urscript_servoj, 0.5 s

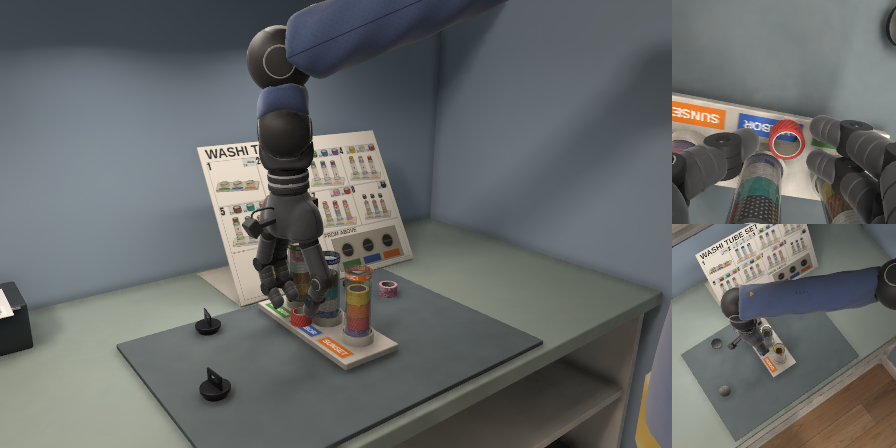R joints 87 15 -112 80 -70 -3 140, 833 -31 69, 4 -7 -100, 96 28 2, 39, tips 0 -32 177, 15 30 178, -15 30 178. Torso joints 852. Base. Camera 80 304 442, 84 -45 -29, -47 -88 1
servoj([1.5225, 0.2593, -1.9598, 1.3990, -1.2184, -0.0505, 2.4393])
rq_move(190)
set_thumb([0.000, -0.032, 0.177])
set_index([0.015, 0.030, 0.178])
set_middle([-0.015, 0.030, 0.178])
set_torso([0.852])
set_base([0.000, 0.000, 0.0000])

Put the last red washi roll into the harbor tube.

servoj([1.4985, 0.2646, -1.9673, 1.3777, -1.1995, -0.0635, 2.4160])
set_base([0.000, 0.000, -0.0001])
